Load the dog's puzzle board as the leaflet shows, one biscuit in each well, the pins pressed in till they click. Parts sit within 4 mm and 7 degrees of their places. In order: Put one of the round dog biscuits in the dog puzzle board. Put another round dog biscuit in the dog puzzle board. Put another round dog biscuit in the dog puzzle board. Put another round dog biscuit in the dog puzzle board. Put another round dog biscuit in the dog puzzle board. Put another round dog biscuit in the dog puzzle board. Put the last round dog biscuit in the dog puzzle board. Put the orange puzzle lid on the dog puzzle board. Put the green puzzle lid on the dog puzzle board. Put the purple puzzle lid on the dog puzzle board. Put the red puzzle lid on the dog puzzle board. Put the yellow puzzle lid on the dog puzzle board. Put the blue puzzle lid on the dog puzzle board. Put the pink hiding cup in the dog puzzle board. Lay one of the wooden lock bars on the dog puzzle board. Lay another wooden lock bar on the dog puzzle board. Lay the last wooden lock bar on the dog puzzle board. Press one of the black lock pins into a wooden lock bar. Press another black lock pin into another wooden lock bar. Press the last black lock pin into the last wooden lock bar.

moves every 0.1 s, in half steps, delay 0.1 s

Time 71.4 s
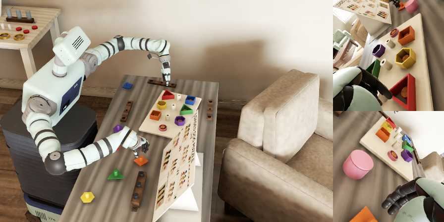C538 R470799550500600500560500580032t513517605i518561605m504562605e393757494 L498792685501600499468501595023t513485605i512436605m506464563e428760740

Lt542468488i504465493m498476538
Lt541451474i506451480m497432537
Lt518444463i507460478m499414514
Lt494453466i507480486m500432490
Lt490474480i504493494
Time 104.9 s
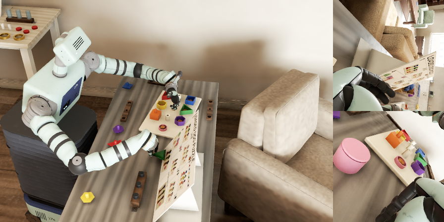C538 R482807558501600502535498594007t512525603i516533602m504556604e408775509 L505760598467459415453429552032t512483605i518438606m503438605e458782700

R478496502m500499500
R482498502t502504500m500498500
R489498502t500502502i501508503m500497501
Rm500497501
Rt501504501m500496501
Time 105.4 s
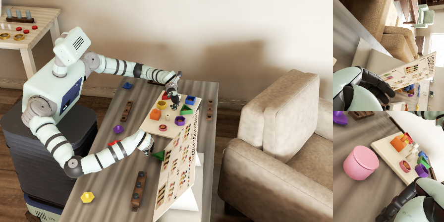C538 R478807558501600502535498594006t512527604i517536603m504553605e405776507 L505760598467459415453429552032t512483605i518438606m503438605e458782700

Rt501503500i501506502
R497492499t501496500i501516502m499503500
R497488499t500489499i501521501m499510499
R498482497500502500500t500484500i500523500m500515500
R499476494500506500500t500483500i500521499m500516500
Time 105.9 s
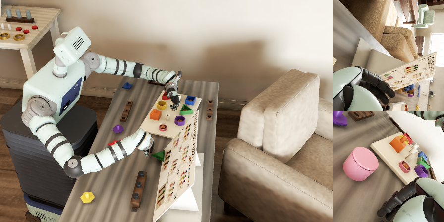C538 R478805558501600502535498594025t513520605i518557606m503559605e405775507 L505760598467459415453429552032t512483605i518438606m503438605e458782700

R503474489500510500500m500512500
R508474483498512501500
R511476477498514501500
R514478473499516498500
R515482472499516498500
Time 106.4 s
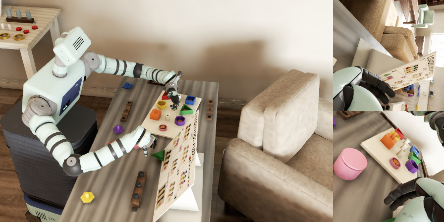C538 R480799553500600501545499589050t513509605i518571605m503571605e405771505 L505760598467459415453429552032t512483605i518438606m503438605e458782700

R517486473498514501500
R516492476498512501500
R511496479500510500500
R506500487500508500500
R503502493499506498500
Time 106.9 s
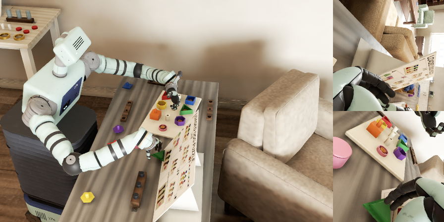C538 R485798546500600501555500583050t513508605i518571605m503571605e406769505 L505760598467459415453429552032t512483605i518438606m503438605e458782700

hold
hold
R497508502
R496518500498500501500
R497516499
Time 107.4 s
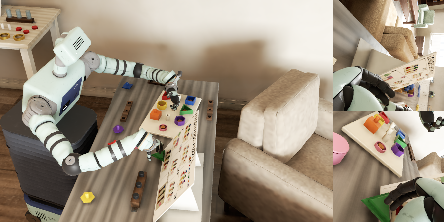C538 R485800546500600500557500582050t513508605i518571605m503571605e405770505 L505760598467459415452429552032t512483605i518438606m503438605e458782700

R497512499
R493508497
R491504494
R492502491
R491504489
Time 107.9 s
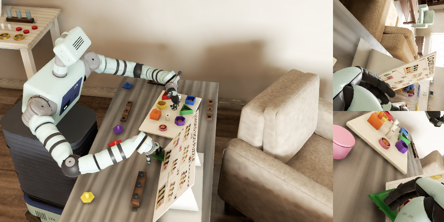C538 R484803545500600499557501582050t513508605i518571605m503571605e404772504 L505760598467459415452429552032t512483605i518438606m503438605e458782700

R490504487
R488504488
R488500488
R490492487
R491482489
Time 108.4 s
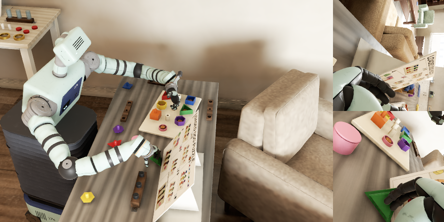C538 R482804541500600499557501582050t513508605i518571605m503571605e401772502 L505760598467459415453429552032t512483605i518438606m503438605e458782700

R491472494
R498462504
R507458512
R514466522
R519476531
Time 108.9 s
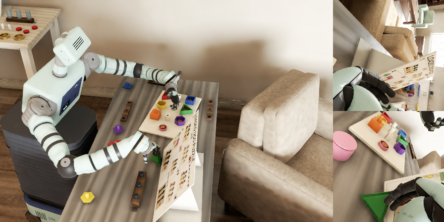C538 R483796543500600499557501582050t513508605i518571605m503571605e403768503 L505760598467459415452429552032t512483605i518438606m503438605e458782700

R520486532
R518494529
R509498518
R501498506
hold
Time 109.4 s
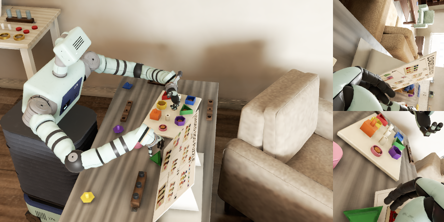C538 R487794549500600499557501582050t513508605i518571605m503571605e408767506 L505760598467459415453429552032t512483605i518438606m503438605e458782700

hold
R501502513502508499500
R506508525502518499500
R505516520502518499500
R503522512502516499500
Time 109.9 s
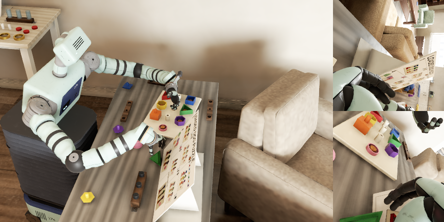C538 R488797552500600500565500576050t513508605i518571605m503571605e408768507 L505760598467459415453429552032t512483605i518438606m503438605e458782700

R500524504500510500500
R496522498
R490514492
R484502486
R482494483
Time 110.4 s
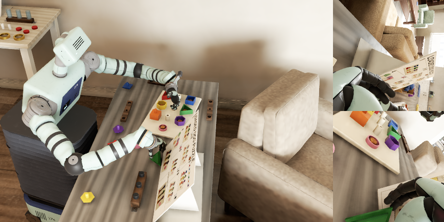C538 R486802551500600500568500573050t513508605i518571605m503571605e406771506 L505760598467459415453429552032t512483605i518438606m503438605e458782700

R481492484
R480490482
R481490481
R482492483
R482494485
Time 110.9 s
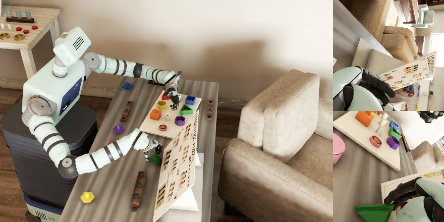C538 R482801546500600500568500573050t513508605i518571605m503571605e401770502 L505760598467459415453429552032t512483605i518438606m503438605e458782700

R483494484
R483494484
R484494486
R485490488
R490478492
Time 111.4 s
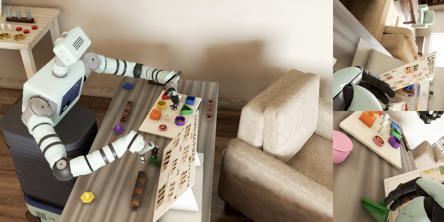C538 R478799542500600500568500573050t513508605i518571605m503571605e397770499 L505760598467459415453429552032t512483605i518438606m503438605e458782700

R494466494
R496458498
R497460502
R497474502
hold
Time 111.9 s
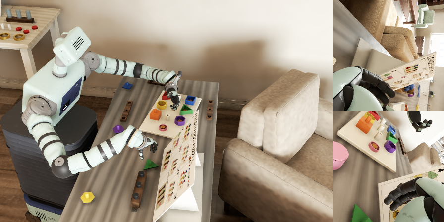C538 R478791542500600500568500573050t513508605i518571605m503571605e397765498 L505760598467459415453429552032t512483605i518438606m503438605e458782700

hold
hold
R493484497t500506500i500495500m500495500 L493502493502502496500
R486470492 L490506483505504490500
R468466482500502500500t500506500i500495500m500495500 L487508475510508482500
R451468469500504500500t500505500i500495500m500495500 L486512469517512473500
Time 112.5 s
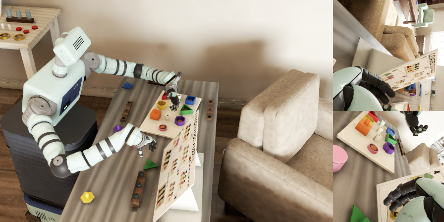C538 R476787540500600500568500573041t513513605i518567605m503567605e394762495 L503762595463464414450430551032t512483605i518438606m503438605e460782698

R431474456500506500500t500500499i500499500m500499500 L482514459520514464500
R417482445500506500500t500505499i500497500m500498500 L479518454524516459500
R411488442501506502500t500501500m500498500 L478518453527518455500
R411494442501506502500t500502500m500499500 L480518452527518455500
R409498441501504502500t500506499i500496499m500497499 L480518452528518457500
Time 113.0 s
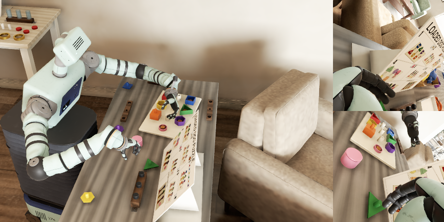C538 R453782525501600500573499569033t513517604i518562605m503563605e369754486 L498769582441504419432443546032t512483605i518438606m503438605e465776687

R412498444501504502500t500501500i500499500m500499500 L478518453528518457500
R424496453501504502500t500499500 L475518452527518455500
R440498464499504503500 L475518452527518455500
R459498476 L477518451528518457500
R474498485 L477520451528518457500
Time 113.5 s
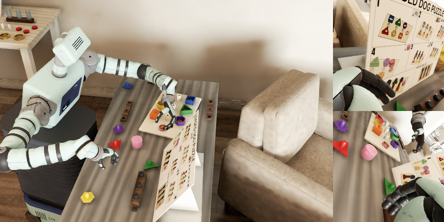C538 R436783513501600500575499566031t513518604i518561605m503562605e347739487 L492776569439545435421460547032t512483605i518438606m503438605e469767673

R487496494 L475520452528518457500
R493496500 L473520453527518455500
L473520453527518455500
L473522453528518457500
L473524453528518457500
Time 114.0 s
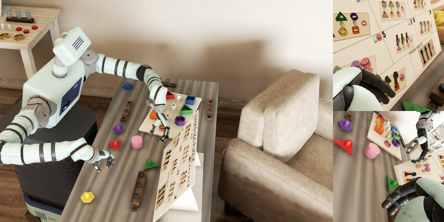C538 R434783512500600500575500566032t513517604i518561605m503562605e345736487 L486785555458584465418482554032t512483605i518438606m503438605e469759655

L474528455528518457500
L474532457528518457500
L476534461526516458500
L481532469523514465500
L487528482518512472500
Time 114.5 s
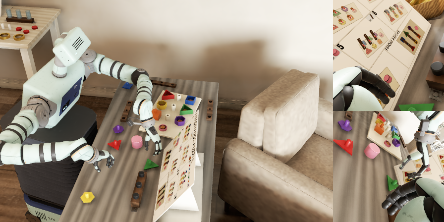C538 R434783512500600500575500566032t513517604i518561605m503562605e345736487 L481795545488599491423496564032t512483605i518438606m503438605e463756637

L491520494512508481500
L494512499505504490500
L496504500502502496500
L497500502
hold
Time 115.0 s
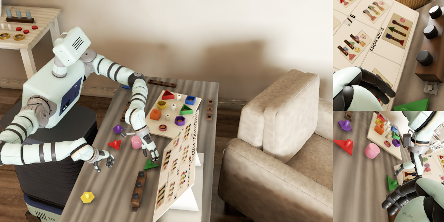C538 R434783512500600500575500566032t513517604i518561605m503562605e345736487 L480799543500600500427500568032t512483605i518438606m503438605e461756634

hold
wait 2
R495496503 L500496504
L500496507
R496496505 L499496506
hold
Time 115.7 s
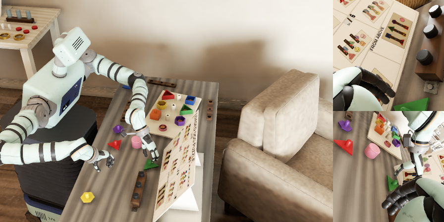C538 R434783512500600500575500566032t513517604i518561605m503562605e345736488 L480799543500600500427500568032t512483605i518438606m503438605e461756634

hold
hold
L498510501t500498500i500502500
L498524501499500498500t501494499i500504499m500501500
L499528503t500497500i500503500m500502500
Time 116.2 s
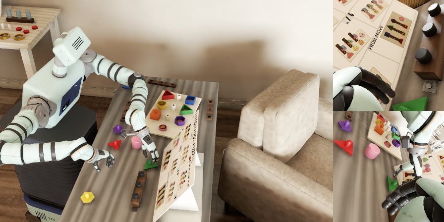C538 R434783512500600500575500566032t513517604i518561605m503562605e345736488 L480803543500600500427500568028t513480604i518441605m503439605e461758634

L498524504t500497500i500502500m500501500
L498516504t500495499i500504500m500502500
L499510503t500499500i500501500m500501500
L499504503t500501500m500502500
hold
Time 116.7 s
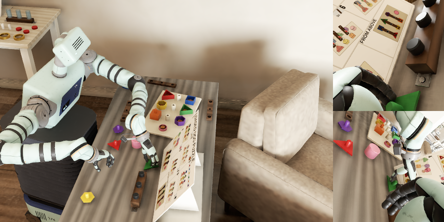C538 R434783512500600500575500566032t513517604i518561605m503562605e345736488 L480807543500600500427500568024t513479604i518443605m503441605e461761634

hold
Lt500498500i500503500m500502500
Lt500496500i500505500m500505500
Lt500496500i500505500
Lt500496500i500505500m500505500
Lt500496500i500505500m500505500
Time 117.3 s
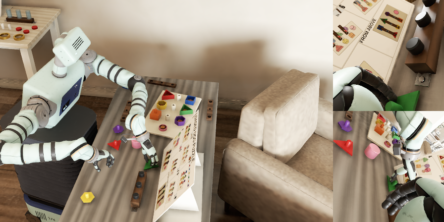C538 R434783512500600500575500566032t513517604i518561605m503562605e345736488 L480807543500600500427500568015t513475604i518448605m503446605e461761634

Lt500496500i500505500m500505500
Lt500496500i500506500m500505500
Lt500501500i500501500m500503500
Lt500496498i499503498m500501499
Lt501491497i499505497
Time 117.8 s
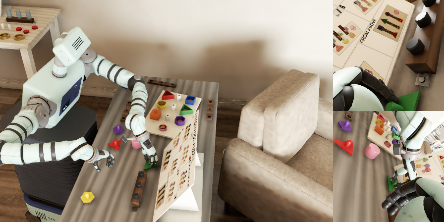C538 R434783512500600500575500566032t513517604i518561605m503562605e345736488 L480807543500600500427500568010t513474604i518451605m503451605e461761634

L499494503t501487496i499507497m500502498
L498480504
L499462506t501490497
L501442509
L506424517500502500500
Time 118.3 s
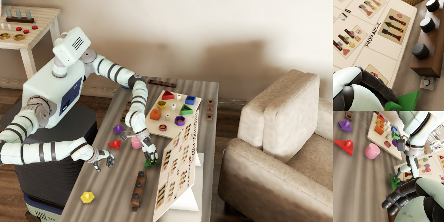C538 R434783512500600500575500566032t513517604i518561605m503562605e345736488 L481800544500600500427501568009t513472604i517451605m503450605e462757635

L517414539500504500500e520454532
L526414561
L535432584501504502500
L545458599501504502500
L550480608
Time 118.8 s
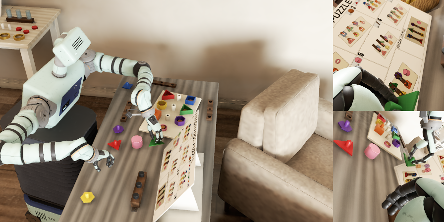C538 R434783512500600500575500566032t513517604i518561605m503562605e345736488 L490781564501600499429501571009t513472604i517451605m503450605e469748653

L549492611501502502500
L549496611501504502500
L549498611501504502500
L549498611
L551498610500504500500
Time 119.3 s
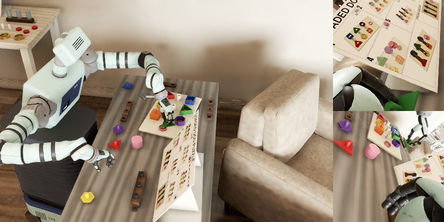C538 R434783512500600500575500566032t513517604i518561605m503562605e345736488 L503781591500600499431501572009t513472604i517451605m503450605e471750680

L551498610
L549498611501502502500
L549500611501502502500
L550502608502504499500
L549512606502504499500
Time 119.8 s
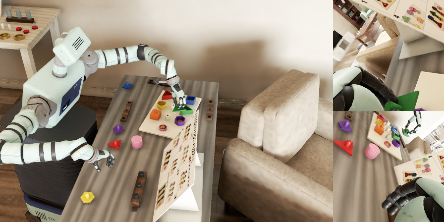C538 R434782512500600500575500566032t513517604i518561605m503562605e345736488 L518782624500600499434501575009t513472604i517451605m503450605e465751702

L545524599
R496498500 L533538576500502500500
L520546548
L510538524
L502524508
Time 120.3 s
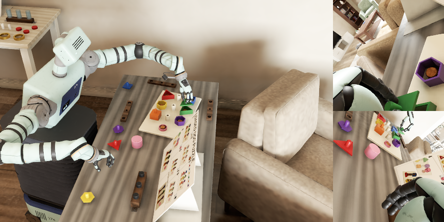C538 R434783513500600500575500566032t513517604i518561605m503562605e345736487 L525792639500600499435501576009t513472604i517451605m503450605e460756710

L498510501
hold
hold
Lt500490497i500507498
hold
hold
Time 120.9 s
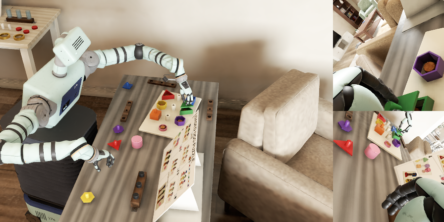C538 R434783512500600500575500566032t513517604i518561605m503562605e345736488 L525793639500600500435500576009t512472604i518451605m503450605e460757711

hold
L497498499
hold
hold
L498496501
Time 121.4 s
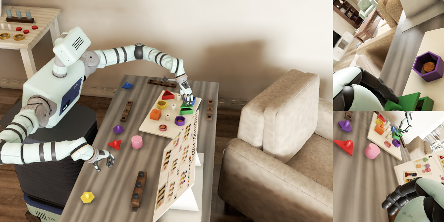C538 R434783512500600500575500566032t513517604i518561605m503562605e345736488 L525794639500600500435500576009t512472604i518452605m503450605e460757710

hold
L497500502
L496506500496494498500
L496510500493492497500
L496512500496494498500
L497512502
L497510502
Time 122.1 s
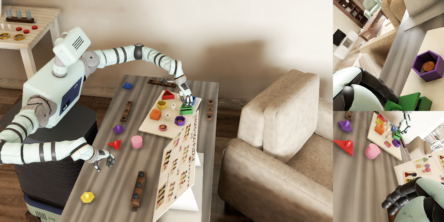C538 R434783512500600500575500566032t513517604i518561605m503562605e345736488 L525797639502600497431503573009t512472604i518452605m503450605e459758712

L497506499
L497504499
hold
hold
hold
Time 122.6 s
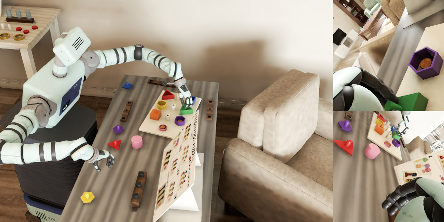C538 R434783512500600500575500566032t513517604i518561605m503562605e345736488 L524799639502600497432503573009t512472604i518452605m503450605e459759712

Lt501495499i500503499m500502499
L498496501t501500500i500501500m500501500
L498494501t500501500i500499500m500499500
L498492501t500501500i500498500m500498500
L498480501t500502500i500497500m500497500
L493466500500502500500t500502500i500497500m500497500
